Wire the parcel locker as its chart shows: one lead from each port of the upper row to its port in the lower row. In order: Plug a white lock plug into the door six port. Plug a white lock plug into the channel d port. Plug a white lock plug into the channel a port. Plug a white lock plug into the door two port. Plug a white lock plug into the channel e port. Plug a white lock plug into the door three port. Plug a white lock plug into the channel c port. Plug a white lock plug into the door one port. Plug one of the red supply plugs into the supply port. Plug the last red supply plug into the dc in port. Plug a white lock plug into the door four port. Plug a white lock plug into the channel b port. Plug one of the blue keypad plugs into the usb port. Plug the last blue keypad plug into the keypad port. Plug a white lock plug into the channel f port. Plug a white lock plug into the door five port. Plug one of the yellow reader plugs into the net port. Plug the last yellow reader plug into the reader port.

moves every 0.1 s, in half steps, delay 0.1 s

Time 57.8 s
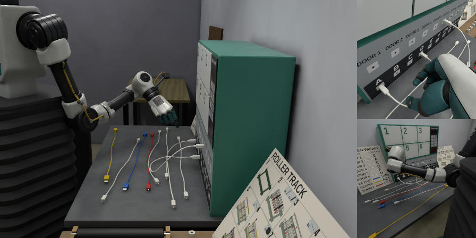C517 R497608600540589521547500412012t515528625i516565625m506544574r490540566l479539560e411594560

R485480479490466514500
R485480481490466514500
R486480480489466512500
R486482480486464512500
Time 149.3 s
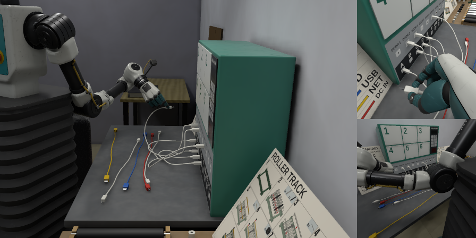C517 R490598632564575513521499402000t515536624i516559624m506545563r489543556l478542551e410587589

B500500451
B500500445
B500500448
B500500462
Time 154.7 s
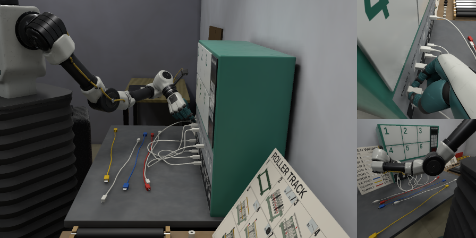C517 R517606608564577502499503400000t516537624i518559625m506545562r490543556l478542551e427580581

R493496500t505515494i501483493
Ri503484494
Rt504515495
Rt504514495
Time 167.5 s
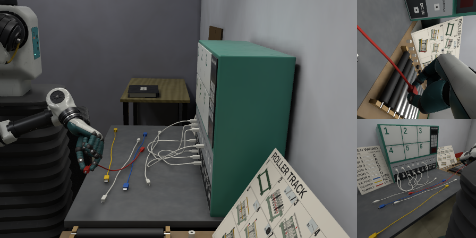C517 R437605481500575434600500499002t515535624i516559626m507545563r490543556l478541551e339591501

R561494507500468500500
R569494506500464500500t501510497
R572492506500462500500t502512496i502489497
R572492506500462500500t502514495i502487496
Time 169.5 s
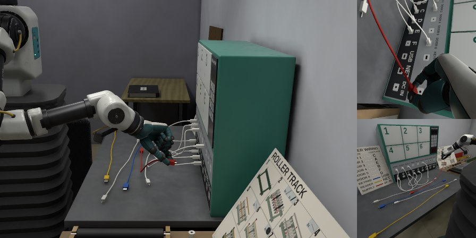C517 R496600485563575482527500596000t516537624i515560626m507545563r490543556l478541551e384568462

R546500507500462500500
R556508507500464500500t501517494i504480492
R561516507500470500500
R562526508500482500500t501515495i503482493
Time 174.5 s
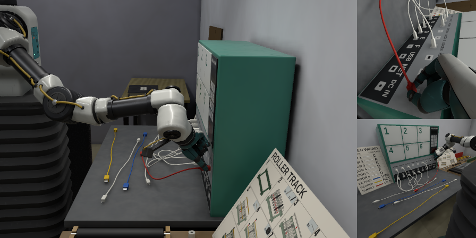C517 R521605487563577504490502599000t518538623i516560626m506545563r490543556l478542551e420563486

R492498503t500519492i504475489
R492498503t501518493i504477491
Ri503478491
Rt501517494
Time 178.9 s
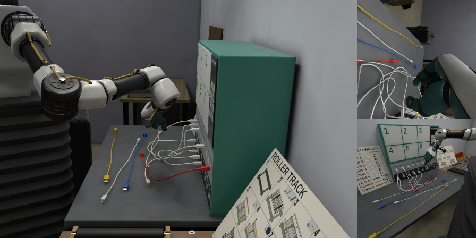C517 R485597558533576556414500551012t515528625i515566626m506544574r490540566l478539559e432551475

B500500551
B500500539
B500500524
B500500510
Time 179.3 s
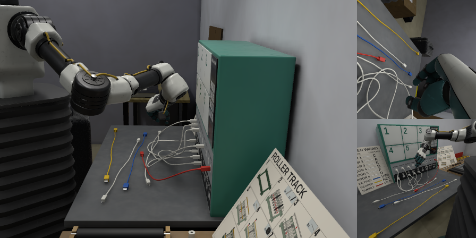C517 R485597575525576560408500539012t515528625i515566626m506544574r490540566l478539559e442551485

hold
hold
hold
hold
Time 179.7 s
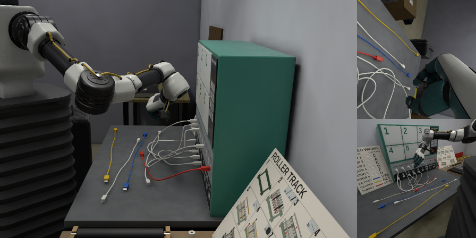C517 R485597576524576560407500538012t515528625i515566626m506544574r490540566l478539559e442551485

hold
R481522508500486500500i500499500
R464546515500472500500
R458558520502466499500
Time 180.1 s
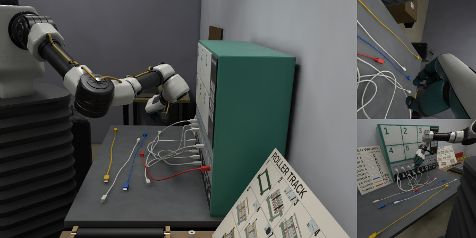C517 R482602578518576562404499529012t515528625i515566626m506544574r490540566l478539559e440558489

R456558521502464499500
R455562519500464500500
R455564519499464498500
R459566518499466498500
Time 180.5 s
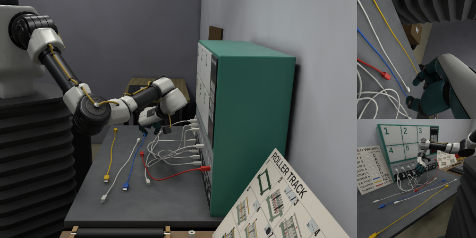C517 R472615581502575566400500504012t515528625i516565626m506544574r490540566l478539559e435575502

R461568517500468500500
R472568512498476501500
R486560507497488499500
R492538503
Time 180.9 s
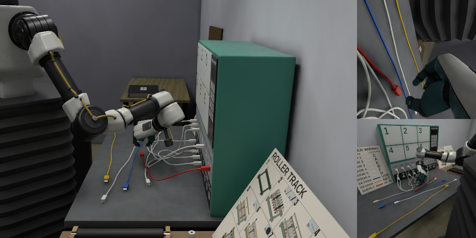C517 R466629584491575565401500486012t515528625i516565626m506544574r490540566l478539559e429584516

R497512499
hold
hold
R495510518
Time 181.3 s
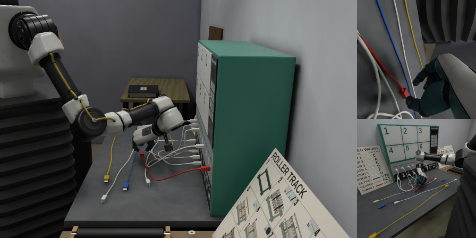C517 R466631584491576565401500486012t515528625i516565626m506544574r490540566l478539559e429585517

R494524531
R495530528
R497528514
R498518504
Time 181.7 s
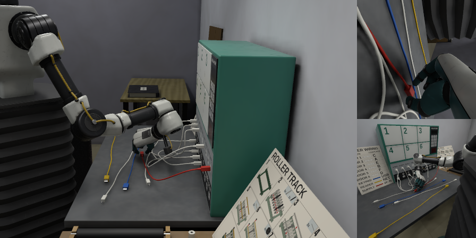C517 R465637589491576565401500486012t515528625i516565626m506544574r490540566l478539559e427587524

hold
hold
R498500501500500500500
Rt501505500i501494500
hold
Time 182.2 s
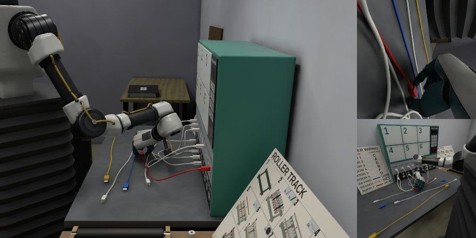C517 R465638589491575565401500486012t515528624i515565626m506544574r490540566l478539559e427587524

Rt501505500i501493500
Rt500505500i501491499
Rt500505500i501491499
Rt500505500
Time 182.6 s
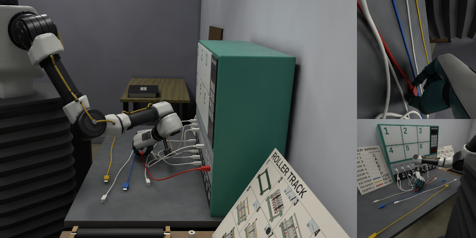C517 R465638589491575565401500486004t515533625i515560627m506544574r490540566l478539559e427587524

Rt500504499i501492498
Rt501508497i502488496m500500497r500500498l500500498
Rt502512495i503484494r500500497l501500497
Rt501512496m500500497
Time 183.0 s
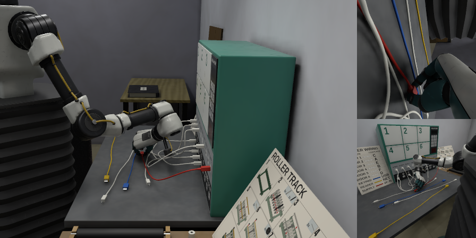C517 R465638589490575565401500486002t515534625i516559627m506544573r490540565l478539558e427587524

Rt501513496m500500497r500500497l501501497
Rm500500497r500500497
Rm500500497l500500498
R499498496t502515495i503483494m500500497r500500497l500500498
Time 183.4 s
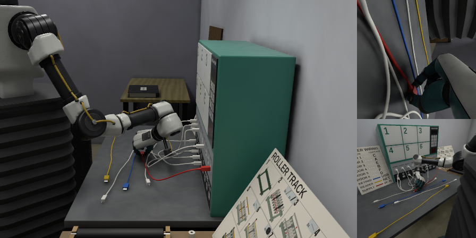C517 R465638589490575565401500486002t515535624i516559626m506544569r490540561l479540555e427587524

R504474478t502519493i504479492m500500497l500500498
R506444459499502498500t502520493i504478492m500500497r500501497l500501498
R508412458501508497500t502518494i502480493m500500497l500501498
R504398468501518497500t503520493i499479491m500500497
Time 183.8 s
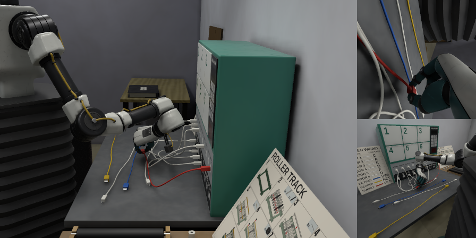C517 R467628582493576565401501489000t512536624i522557627m506544565r491541557l479541552e430583512

R505396475501528494500t507519493i498479490m500501498r499501499l500501499
R509404477501536494500i503479491l500501499
R522418480501538494500m500501499r499501499
R542428480501538494500
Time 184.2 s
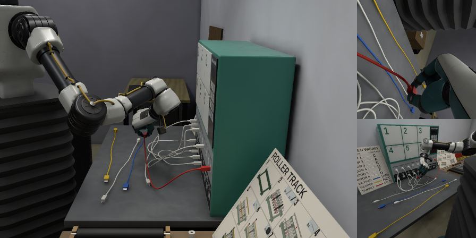C517 R470609577512576564401505512001t515535624i525556626m506545563r490542556l478542551e436563489

R566442483501538494500i495478491r500502499
R582454485501538494500t507519493i493478490
R594462484498540494500t510518493
R590470486498536494500t511517494i499479491
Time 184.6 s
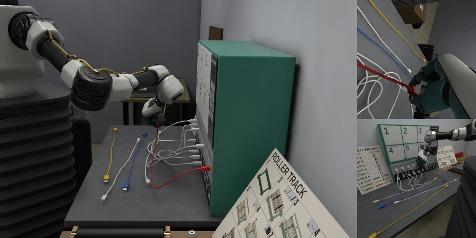C517 R487599573532575558408509538001t514535624i518558627m506545563r490543556l478542551e442545481

R559480491499522496500t509516495i501483493
R522490497t503519494i502482493
Rt499518494i503485494
Rt496511497i502490497
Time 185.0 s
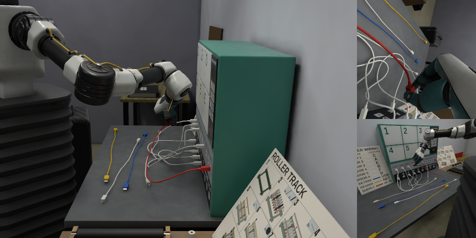C517 R495597571538575554412511547002t522535625i516557626m506545562r490543556l478542551e443544482

Rt495510497
hold
R498498504
R498500504
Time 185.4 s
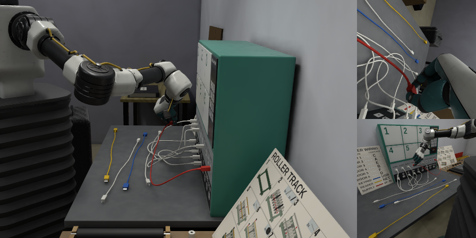C517 R495597571538575554412511547002t517535625i516559627m506545562r490543556l478542551e443544482

hold
hold
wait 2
B500500495
B500500482
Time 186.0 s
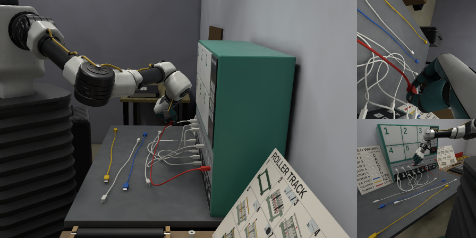C517 R495597571538575554412511547002t517535625i516559627m506545562r490543556l478542551e443545481

B500500465
B500500450
B500500439
B500500432
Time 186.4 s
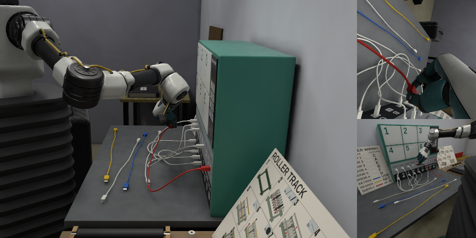C517 R495597556544575549418511556002t517535625i516559627m506545562r490543556l478542551e431545471

B500500428
B500500430
B500500437
B500500448
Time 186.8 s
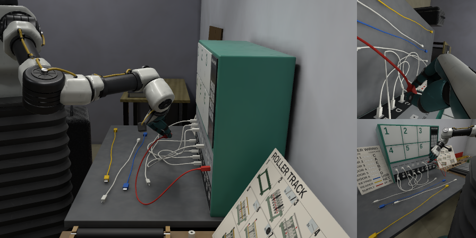C517 R489597528553575540431511572002t517535625i516559627m506545562r490543556l478542551e410544458

B500500460
B500500477
Rt499509497
hold
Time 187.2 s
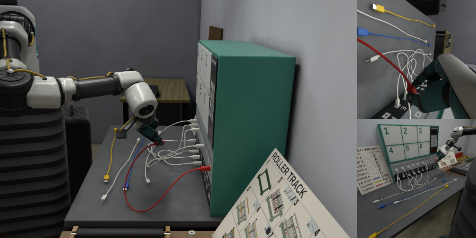C517 R484597514557575534439511578002t517535625i516559627m506545562r490543556l478542551e401544454

hold
hold
hold
hold
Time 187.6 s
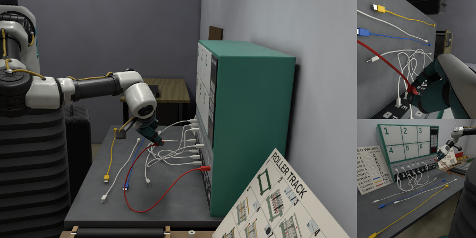C517 R485597515557575534439511578003t516534625i516558627m506545562r490543556l478542551e401545454

hold
R526496489497514499500
R553496475496528498500
R568498468495534496500
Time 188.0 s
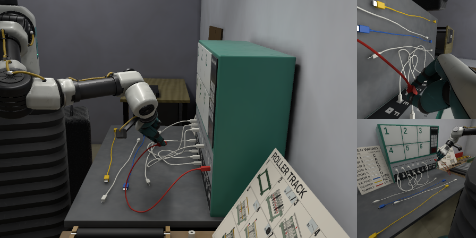C517 R490597512560575528446512583003t516534625i516558627m506545562r490543556l478542551e402547455

R567498466495536496500t501512496i502486495
R557496466493536497500t501514495i502485494
R547496465493538497500t501516495i502483494
R532498466493538497500t502518494i503482493
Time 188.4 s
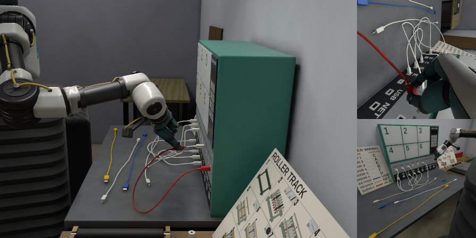C517 R503597503566575508469517594003t516534624i516557626m506545562r490543556l478542551e404553459

R522502465493536497500t502520493i504480492
R518518466493534497500t502520493i504479492
R520542469493532497500t501518494i501480492
R524568481496520498500t503520493i498478491
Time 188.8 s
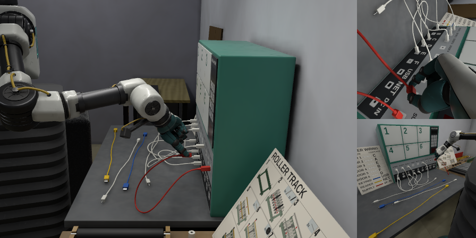C517 R507602495566574488494521598001t513536624i522557627m506545562r490543556l478542551e402558461

R524588493t507519493
R522598492i504479492
R520592486t505520493
R516574474t500521493i504478491
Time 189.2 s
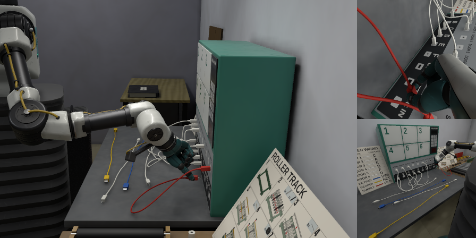C517 R512621492566574486497521598002t517535625i516558627m506545562r490543556l478542551e405571474

R513550467
R507526475t499518494i503480492
R502506492t500512496i501485495
Rt501510497i501487496
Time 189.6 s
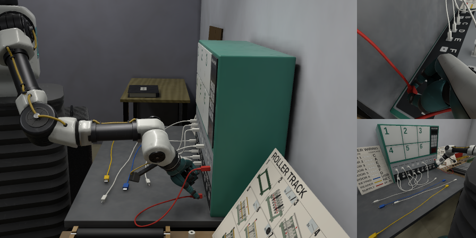C517 R515629487566574486497521598002t514534625i516558627m506545562r490543556l478542551e408572477

hold
Ri502487496
hold
R497496499
R498494497
hold
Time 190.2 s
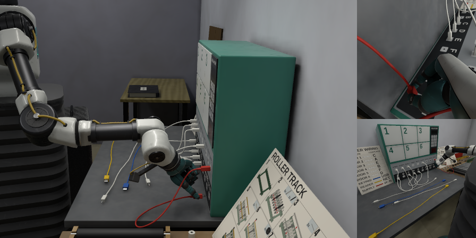C517 R514629487566574486497522598003t514534625i516558627m506545562r490543556l478542551e407572477

R498496501
hold
hold
R505494507499502506500
R510494510498504508500i502488496m500500501
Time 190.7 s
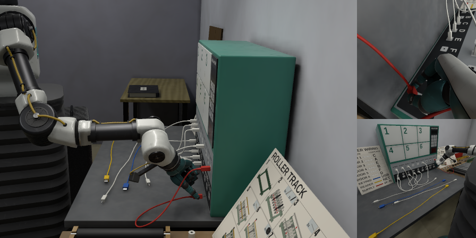C517 R514628487566574486497522598003t514534625i516558627m506545562r490543556l478542551e408572478

R512494511t501510497i502489496r500499501l500500501
R509496506m500499502
R508494502t501509498r500499502
R507496500i501490497m500499502l501499501
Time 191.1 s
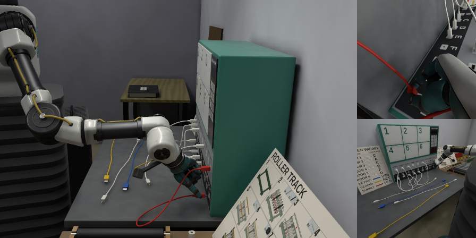C517 R517628488563576484498522598003t514534625i516558626m506545564r490542557l478542552e412573481

R507496500498498501500l501499501
R506494501r500500501l501499501
R504494502498498501500t501510497i502489497
Rt501511497i502488496
